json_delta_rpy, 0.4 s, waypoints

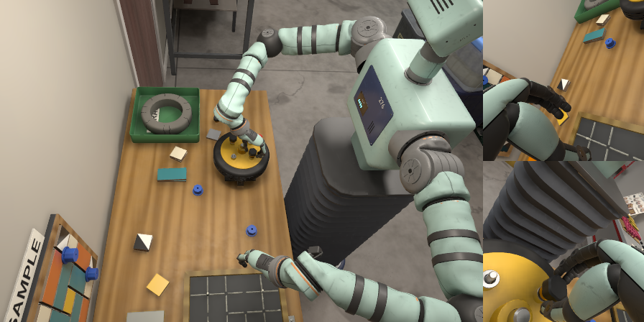R 363 -49 1008, 0 0 -100, -90 44 0, 31, tips 13 17 104, 20 61 105, 5 61 105. L 399 376 1103, 0 0 -100, -83 56 1, 47, tips 13 -9 105, 20 -69 106, 6 -69 105. Base. Camera 522 587 1898, -11 -55 -83, -99 6 9

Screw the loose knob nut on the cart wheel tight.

{"right": {"position": {"x": -1.0, "y": 0.8, "z": 0.4}, "rotation": {"roll": -0.5, "pitch": 0.0, "yaw": 51.1}, "grip": 0.30, "thumb": {"thumb_x": 0.0, "thumb_y": 4.0, "thumb_z": 0.0}, "index": {"index_x": 0.0, "index_y": -5.0, "index_z": 0.0}, "middle": {"middle_x": 0.0, "middle_y": -5.0, "middle_z": 0.0}}, "left": {"position": {"x": 0.0, "y": 0.2, "z": -0.1}, "thumb": {"thumb_x": 0.0, "thumb_y": -0.1, "thumb_z": 0.0}, "index": {"index_x": 0.0, "index_y": 0.2, "index_z": 0.0}, "middle": {"middle_x": -0.3, "middle_y": 0.7, "middle_z": -0.1}}, "base": {"forward": 0.0, "left": 0.1, "turn_left": 0.0}}
